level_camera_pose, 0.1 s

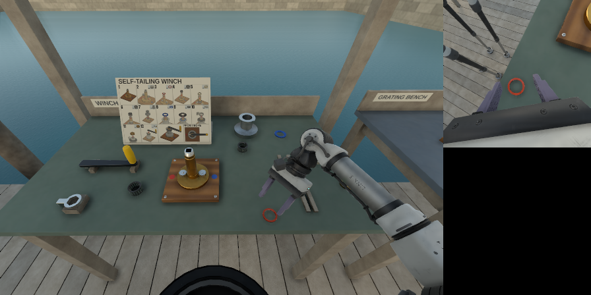R 155 500 293, -45 83 -32, -60 -1 80, 65. Base. Camera 569, 0 68 74, 100 0 0
R539625323455583468440499580065 B500500500

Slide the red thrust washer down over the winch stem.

R540630321456582462434500575065
